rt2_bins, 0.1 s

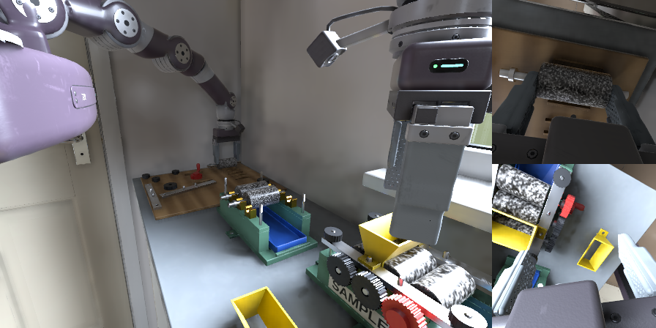R 401 -301 212, 0 0 -100, -81 -58 0, 94. L 550 452 46, -1 0 -100, 100 1 -1, 76. Base. Camera 176 -414 304, 45 85 -28, 88 -47 0

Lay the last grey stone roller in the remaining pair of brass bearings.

0 128 128 128 128 128 128 0 128 127 134 128 128 128 80 128 128 128
